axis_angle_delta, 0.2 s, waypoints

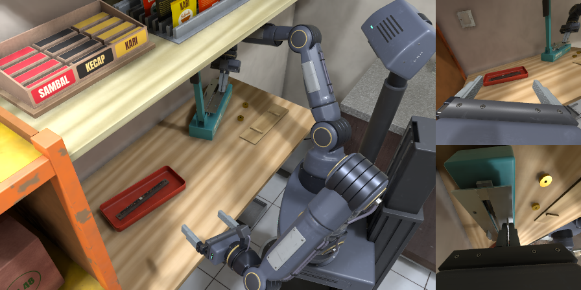R 498 -358 106, 0 57 -82, -100 0 0, 3. L 365 294 153, 81 -58 -13, -59 -76 -28, 110. Base. Camera 176 830 998, 20 -69 -70, -96 -28 0

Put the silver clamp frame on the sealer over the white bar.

right position: 0.0 -0.1 -0.6; rotation: 0.78 -0.60 -0.18 0.2; gripper: 0.0
left position: 0.0 0.0 0.0; rotation: -0.34 -0.94 -0.02 0.1
base: 0.0 0.0 0.0
